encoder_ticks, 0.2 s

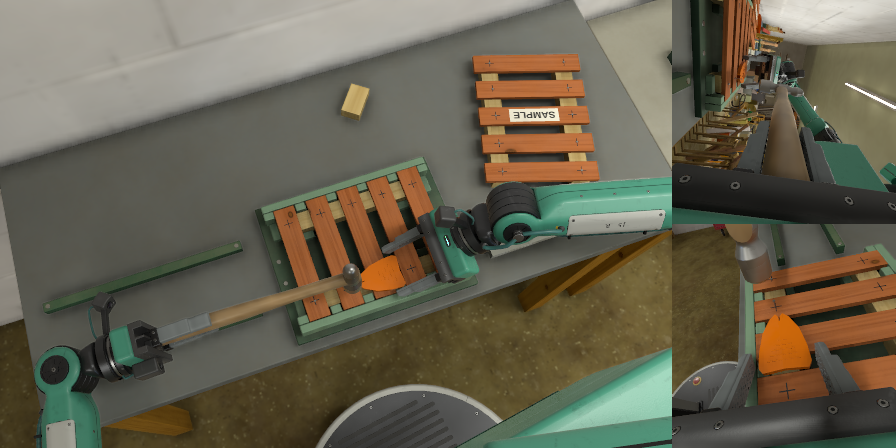R joints 34 57 -71 124 -106 32 -31, 407 -90 57, 13 78 -61, 99 -16 1, 65. L joints 4 41 -14 97 135 -82 -1, 444 217 136, -13 -99 8, 1 8 100, 32. Torso joints 720. Base. Camera 198 132 1060, 30 -16 -94, -45 -89 0
2435,2697,1243,3456,841,2417,1694,65,2089,2511,1890,3156,3581,1110,2039,32,720,0,0,2048

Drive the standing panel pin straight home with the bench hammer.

2453,2685,1242,3465,797,2477,1750,65,2087,2505,1892,3150,3592,1105,2035,0,720,0,0,2048
